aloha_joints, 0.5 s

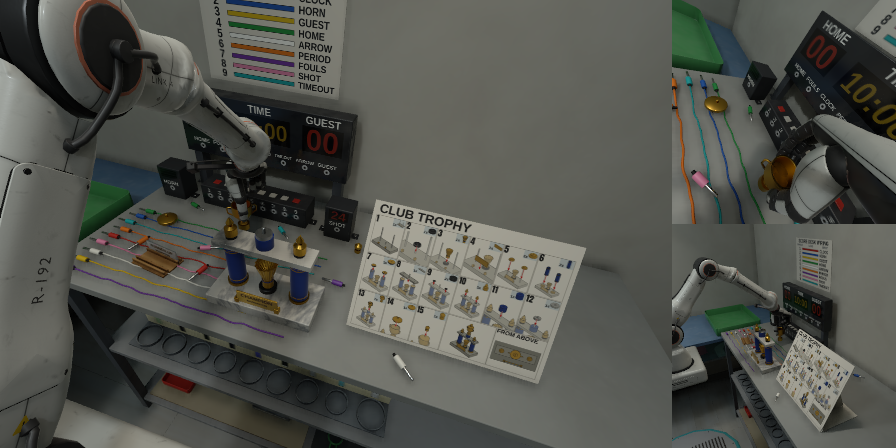R joints -8 34 94 36 26 -69, 733 173 97, 0 0 -100, 83 56 0, 49, tips 21 31 177, 34 101 178, 8 100 178, -14 58 83, -30 58 75. Torso joints 574. Base. Camera 92 -240 634, 77 16 -62, 26 -96 8
[-0.139, 0.599, 1.646, 0.635, 0.458, -1.202, 0.36, 0.021, 0.031, 0.177, 0.034, 0.101, 0.178, 0.008, 0.100, 0.178, -0.014, 0.058, 0.083, -0.030, 0.058, 0.075, 0.574, 0.000, 0.000, 0.000]

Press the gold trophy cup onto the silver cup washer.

[-0.152, 0.398, 1.650, 0.235, 0.579, -0.728, 0.25, 0.025, 0.068, 0.166, 0.031, 0.081, 0.173, 0.008, 0.082, 0.172, -0.014, 0.060, 0.079, -0.030, 0.059, 0.073, 0.574, 0.000, 0.000, 0.000]
